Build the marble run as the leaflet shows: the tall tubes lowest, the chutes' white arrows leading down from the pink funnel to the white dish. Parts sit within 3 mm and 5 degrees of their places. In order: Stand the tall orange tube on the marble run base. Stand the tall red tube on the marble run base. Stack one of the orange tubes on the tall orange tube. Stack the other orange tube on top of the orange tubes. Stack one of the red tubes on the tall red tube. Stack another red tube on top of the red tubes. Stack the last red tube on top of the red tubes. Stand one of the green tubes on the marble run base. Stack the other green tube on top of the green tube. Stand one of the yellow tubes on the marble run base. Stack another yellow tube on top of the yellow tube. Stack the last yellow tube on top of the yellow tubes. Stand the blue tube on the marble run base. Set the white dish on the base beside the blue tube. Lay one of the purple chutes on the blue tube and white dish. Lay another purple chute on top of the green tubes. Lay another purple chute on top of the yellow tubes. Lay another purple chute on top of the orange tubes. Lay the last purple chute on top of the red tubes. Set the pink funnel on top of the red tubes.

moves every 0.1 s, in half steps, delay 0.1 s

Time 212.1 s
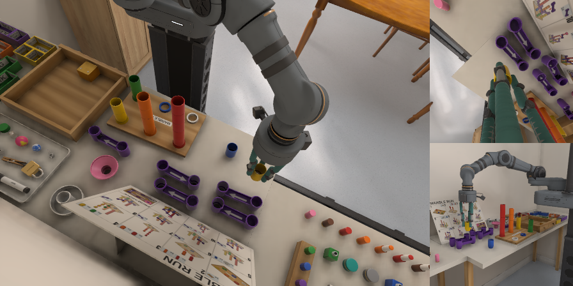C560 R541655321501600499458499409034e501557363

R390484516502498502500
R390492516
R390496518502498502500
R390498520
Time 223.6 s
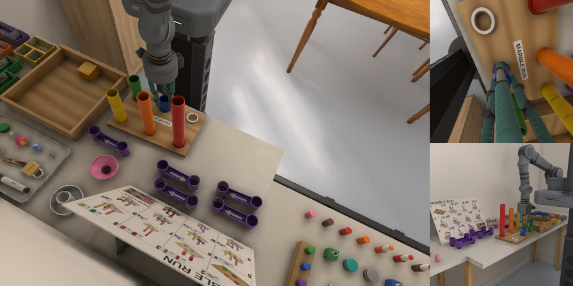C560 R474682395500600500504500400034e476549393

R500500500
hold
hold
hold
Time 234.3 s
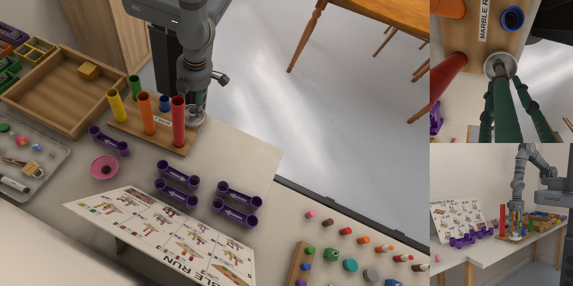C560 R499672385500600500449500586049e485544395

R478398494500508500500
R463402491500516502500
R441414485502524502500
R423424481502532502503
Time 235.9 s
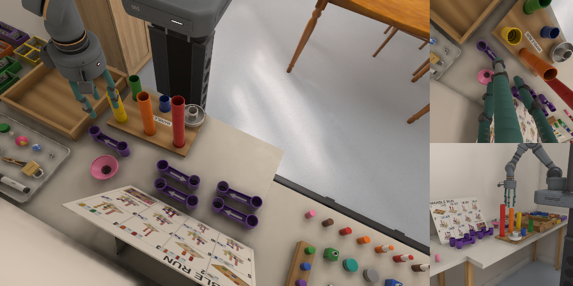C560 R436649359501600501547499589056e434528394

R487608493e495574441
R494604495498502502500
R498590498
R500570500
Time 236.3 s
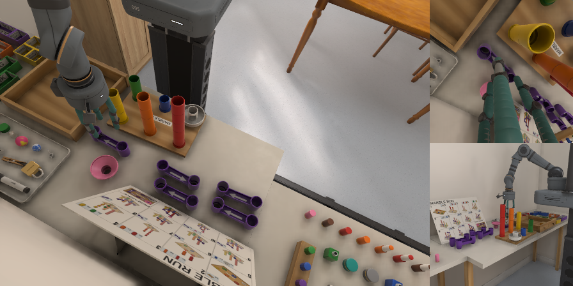C560 R434669358500600501549499587057e433540384

R500538502
R500512502
hold
hold
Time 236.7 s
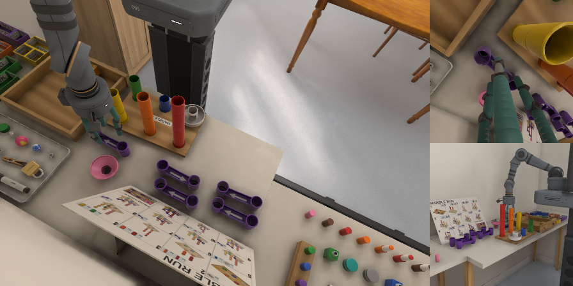C560 R434676358500600500549500587057e434547380

R500530498
R500560498500502500500
R498562498
R500544500500500500478
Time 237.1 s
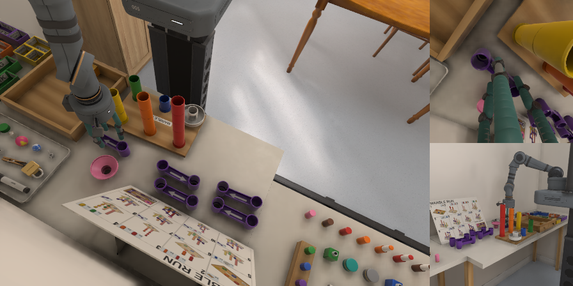C560 R434684358500600501550500587056e434553377

R500522500
R500508500498500500500
hold
hold
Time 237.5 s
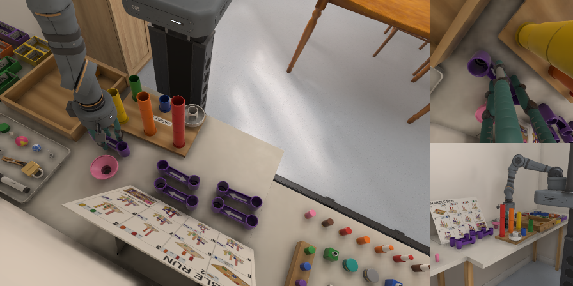C560 R434689358500600500549500587039e434558374

hold
R500474500
R502448498500498500493
R507422495500490500504
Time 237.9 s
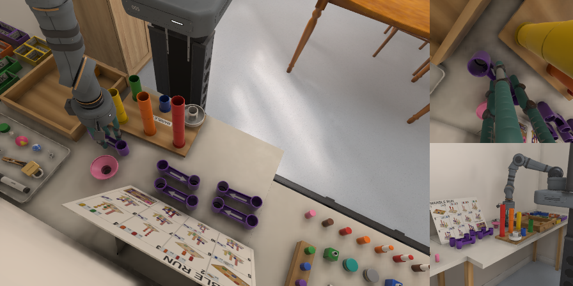C560 R434685357500600500549500587038e434556375

R513408489502482500500
R522402478502468500500
R531406471502456500500
R537408465502448500500
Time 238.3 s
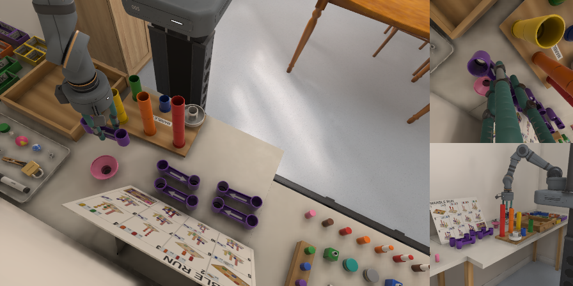C560 R438662353500600500528500596038e436537383

R540408461502440500500
R544410462500436500500
R545412464500436500500e520466520
R551412468500434502500
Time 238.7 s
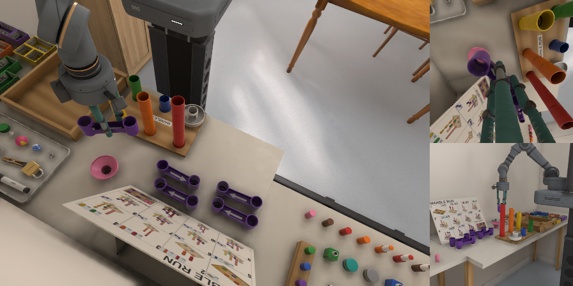C560 R447642345500600499482501598038e441527387

R554414477502432502500
R555418487502430500500
R556426499502432500500
R553438517500432500500
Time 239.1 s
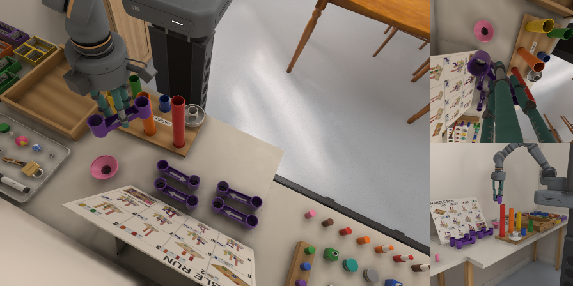C560 R458627342500600500441500581038e445522390

R549452532500432500500
R544466544502430500500
R538480548502432500500
R534488549502432500500
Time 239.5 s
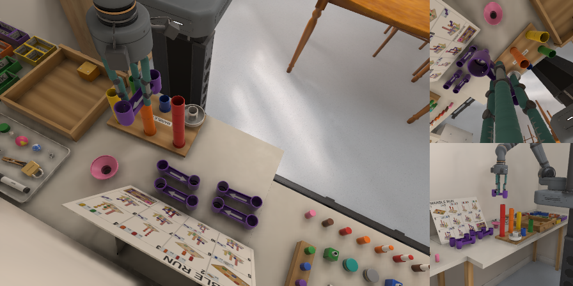C560 R468617349500600499408500540038e448517398

R531494553502432500500
R529500555502432500500
R529504557502432500500
R527508559502432500500
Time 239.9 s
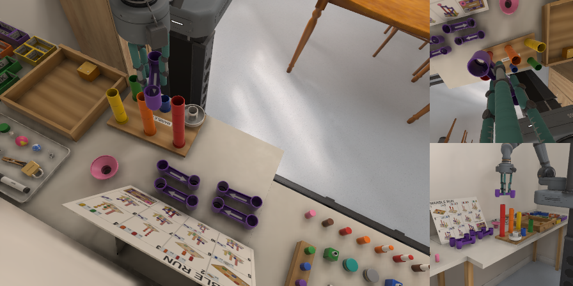C560 R476616362500600499402500482038e449513407

R525514558502434500500
R525522560502432500500
R525528560502434500500
R523542560502434500500
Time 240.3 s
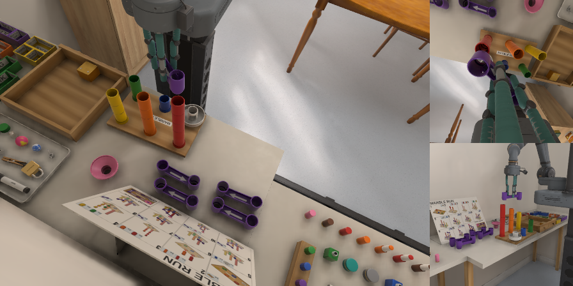C560 R480620374499600499419499441038e450512411

R523558560502436498500
R520576548502448498500e537520489
R515592535502462498500
R508600523500476498500
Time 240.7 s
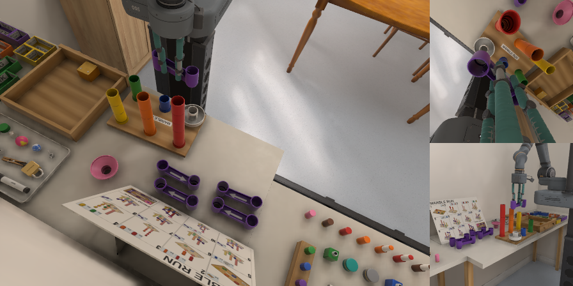C560 R485634385499600500452499412038e456514411

R505604512500486498500
R501604506
R500602502500500500500
R500586500
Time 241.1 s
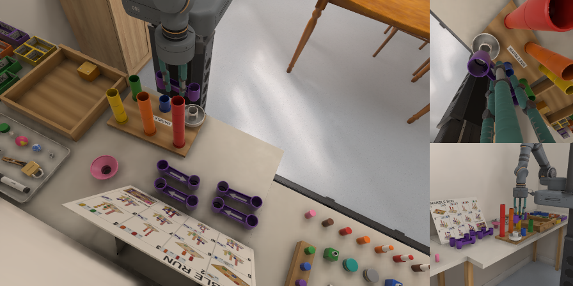C560 R486660388499600500462500408038e474529398

R500568498
R500538498498500498500
hold
hold
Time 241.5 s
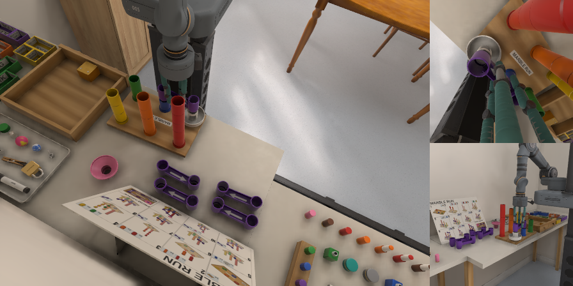C560 R486669388500600500462500408038e478537395

hold
hold
R500504500
R498506500
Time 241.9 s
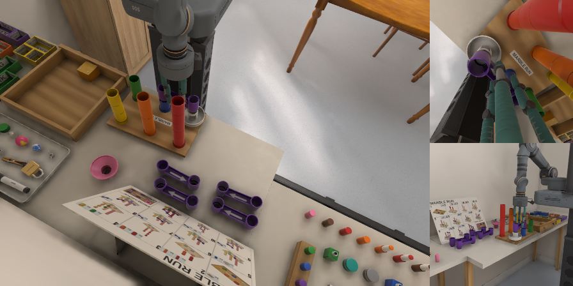C560 R486669388500600500462500408038e478537395

R498508500
R500510500
R500512500
R500512500
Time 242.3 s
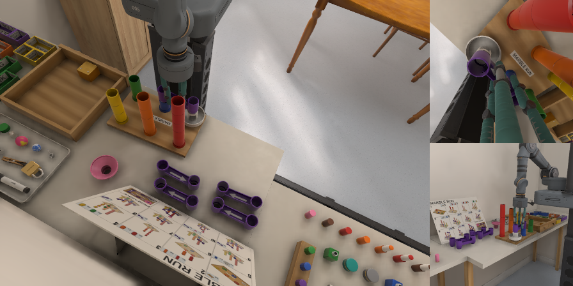C560 R486672388500600500462500408038e478540395

R500510500
Re498504504
hold
hold
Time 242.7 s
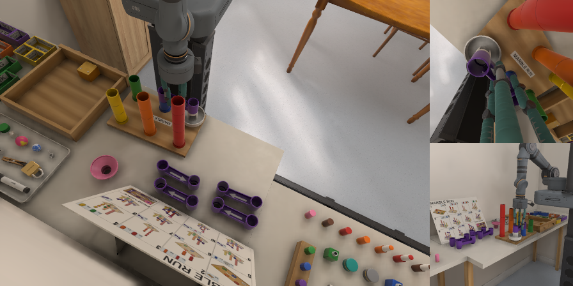C560 R486673388499600500461500408038e478541395

R500502500500500498518
Re496502502
R500500498
R500498498500500500500
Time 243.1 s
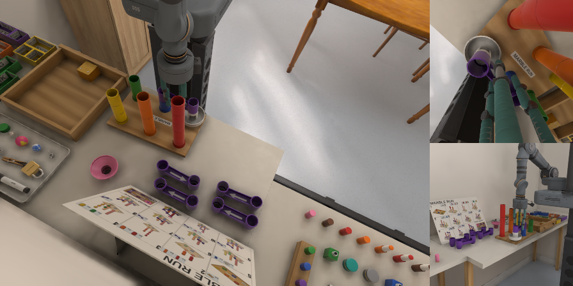C560 R486673388500600500461500408052e479541394

Re487502513
Re487502515
Re489502513
Re489502511
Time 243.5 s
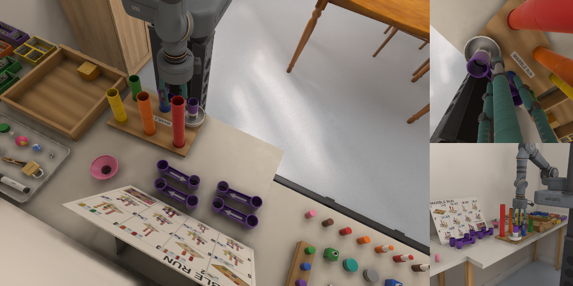C560 R486673388500600500461500408056e479541394

Re489502511
Re491502511
Re491502511
Re491502511
Re491502511
hold
R500480500
R500452500e478458520
R504426498
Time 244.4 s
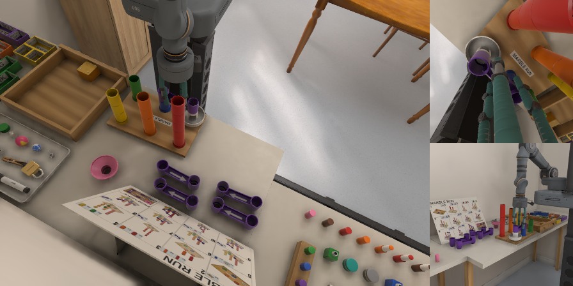C560 R486670388500600500461500408056e479539394

R510410495
R525420484
R543450470
R563480451500502502500
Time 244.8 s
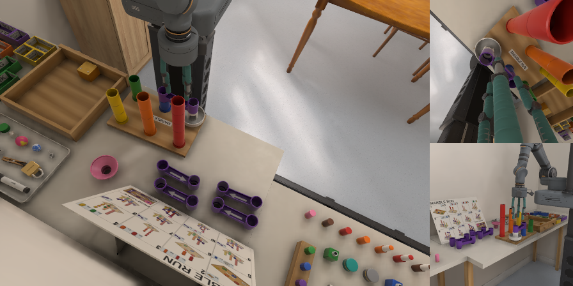C560 R490653385500600500461500408056e471526401

R576502436
R579516425500502500500
R574524418
R566528413498502498500
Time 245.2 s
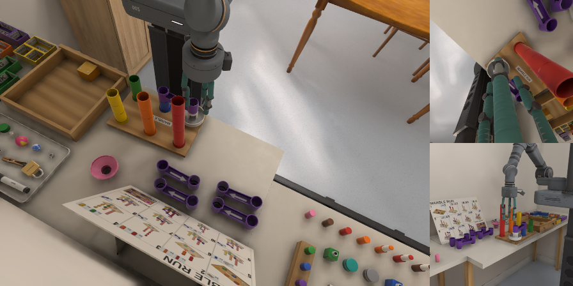C560 R506654371499600501460500408056e479529393

R558528411498504498500
R551526404
R545524400498502500500
R539524395
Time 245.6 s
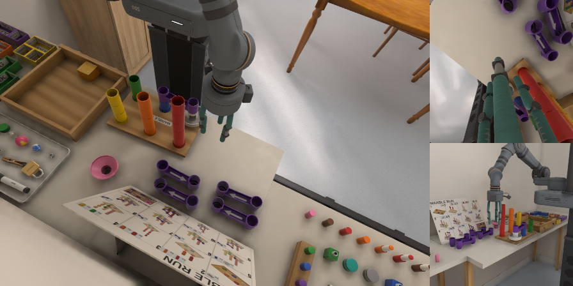C560 R518659351500600501458501409056e489539378

R535524395496502500500
R531522394
R527522394496502498500
R525522394
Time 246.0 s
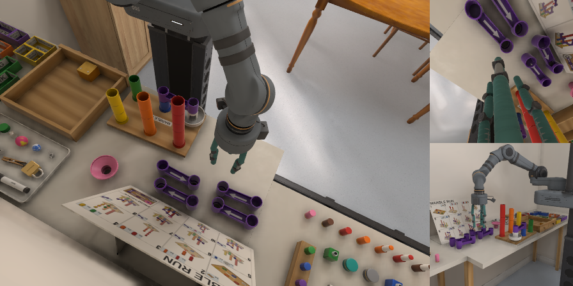C560 R525664328499600501457501410056e496551364

R524524392496502500500
R523528394
R523532400496502500500
R515534425
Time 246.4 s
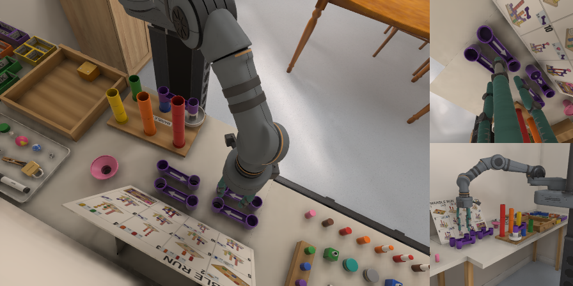C560 R530670306500600501456501410056e502566351

R506536456
R502526480
hold
hold
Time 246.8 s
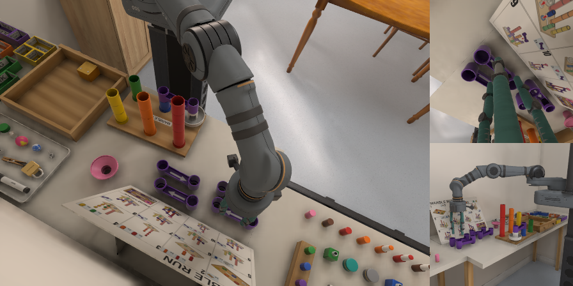C560 R532676298500600501455500410056e507579345

hold
hold
R500528500
R502554500
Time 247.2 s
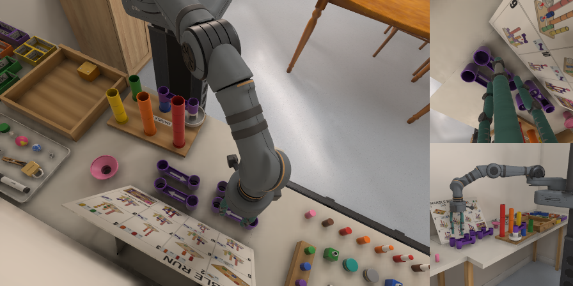C560 R532678297500600500455500410056e507581345

R502556500
R502538498500500500478
R500520498
R500508500
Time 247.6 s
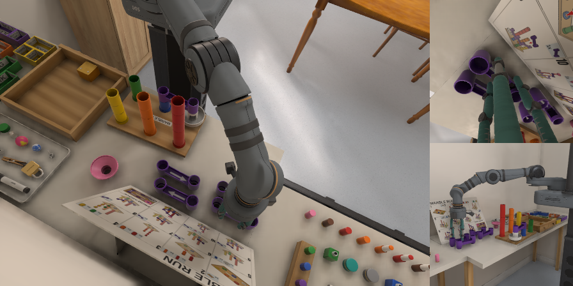C560 R532687297500600500455500411051e508589345

hold
hold
hold
hold
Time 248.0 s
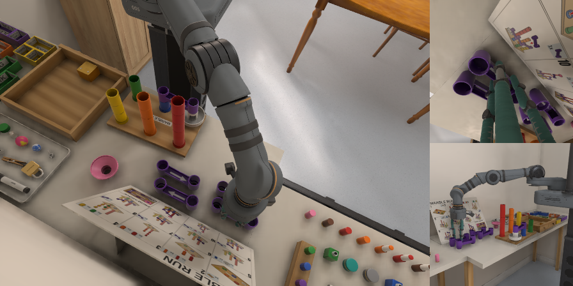C560 R532688297500600500455500411039e508589345

R500500500500500500493
R500500500500500500504
hold
hold
R500470500
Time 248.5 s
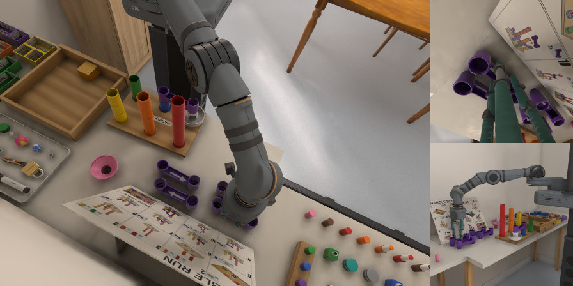C560 R532688297500600500455500411038e508589345

R500438500
R496412502500502500500
R495398506502504500500
R491392513502508500500e481418512
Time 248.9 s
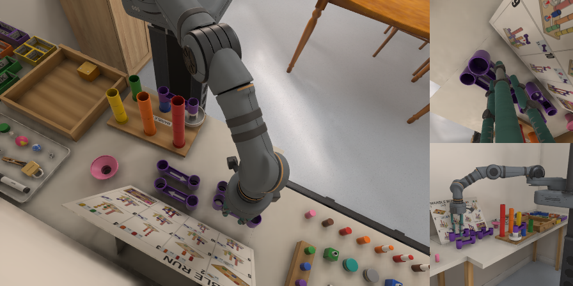C560 R532676297500600499455499411038e507578346

R486392521502516500500e474416520
R475398536502528500500
R464406549502540500500
R454420562502550500500
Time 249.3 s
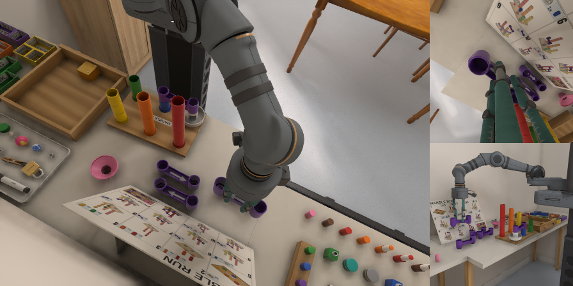C560 R529653301500600499444499417038e501559350

R449432572504558500500
R445442577504564500500
R441450581504568500500
R440456583504570500500
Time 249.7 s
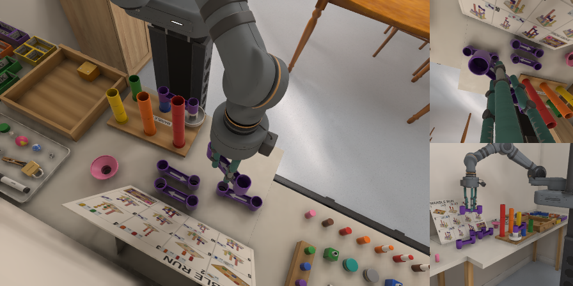C560 R519637316500600498415499447038e489539363

R440462583504572500500
R443468581504572500500
R443472581504572500500
R445476581502572500500
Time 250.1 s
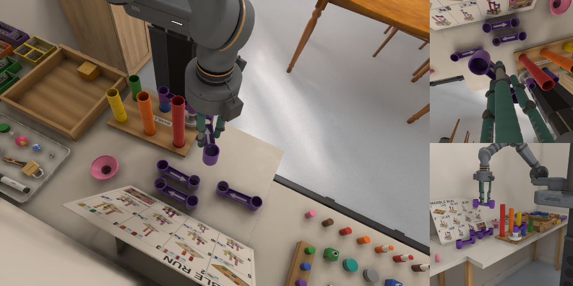C560 R504628336500600499400500504038e473524381

R444480583502572500500
R444484583504572500500
R445488581504574498500
R445492579502572500500
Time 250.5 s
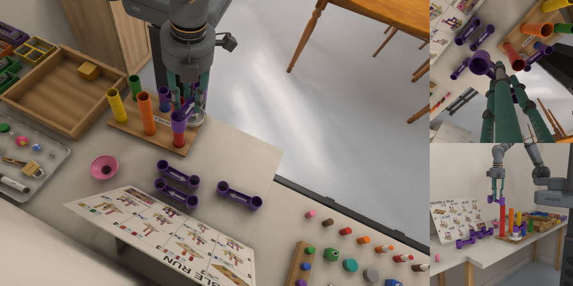C560 R494624352500600499413501550038e464517392

R444496583502572500500
R446500586504572500500
R446504584504570500500
R446508584502570500500
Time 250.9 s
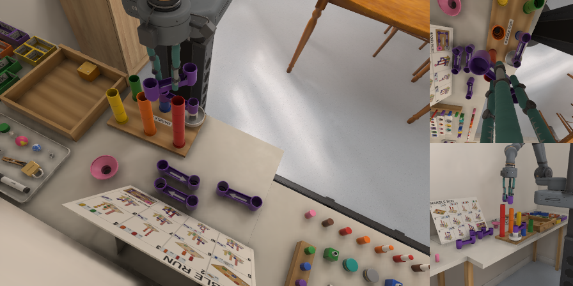C560 R481623372500600499458501591038e450511410

R446514586502570500500e456496566
R444524587502572500500e462502567
R444536587502568498500e476504562
R455556574502558498500e500512542
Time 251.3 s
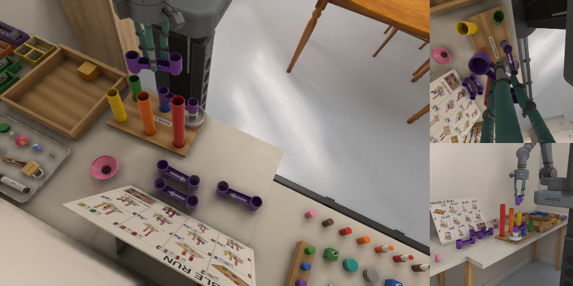C560 R470626389499600499503501600038e444511421

R467576557502546498500e525524514
R481592532502528500500e542540478
R491598515502512500500e549552446
R496586504500504498500
